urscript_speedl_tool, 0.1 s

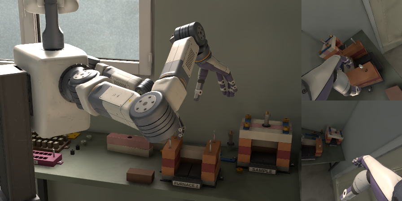R 194 405 1356, 0 100 0, 85 0 53, 96, tips 15 -12 123, 21 106 124, 4 106 125, -13 107 122, -28 104 102. L 85 714 1785, 0 100 0, -99 0 12, 67, tips 15 -6 124, 23 -88 126, 6 -88 126, -10 -40 66, -22 -39 60. Base. Camera 896, 0 30 95, 100 0 0

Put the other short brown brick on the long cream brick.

speedl(in_tool([0.000, 0.000, 0.000, 0.00, 0.00, 0.00]), a=5) # right
rq_move(0) # right
set_thumb([0.000, 0.000, 0.000]) # right
set_index([0.000, 0.000, 0.000]) # right
set_middle([0.000, 0.000, 0.000]) # right
set_ring([0.000, 0.000, 0.000]) # right
set_little([0.000, 0.000, 0.000]) # right
speedl(in_tool([0.027, 0.055, -0.044, 0.00, 0.01, -0.66]), a=5) # left
rq_move(78) # left
set_thumb([0.000, 0.000, 0.000]) # left
set_index([0.000, 0.000, 0.000]) # left
set_middle([0.000, 0.000, 0.000]) # left
set_ring([0.000, 0.000, 0.000]) # left
set_little([0.000, 0.000, 0.000]) # left
set_base([0.000, 0.000, 0.00])
